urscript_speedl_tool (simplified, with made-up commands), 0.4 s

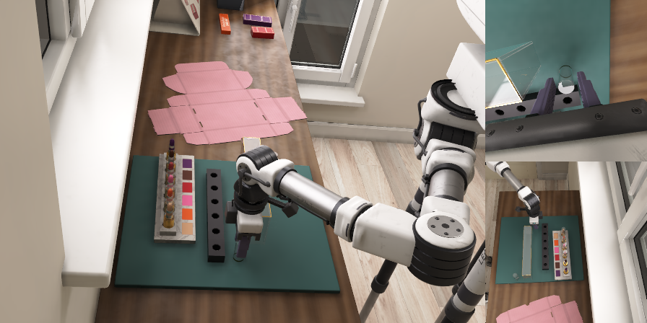R 113 866 776, -1 100 -1, 8 -1 -100, 36. Base. Camera 1723, 8 63 77, 99 -13 0

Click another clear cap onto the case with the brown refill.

speedl(in_tool([0.000, 0.000, 0.000, 0.00, 0.00, 0.00]), a=5)
rq_move(255)
set_base([0.000, 0.000, 0.000])
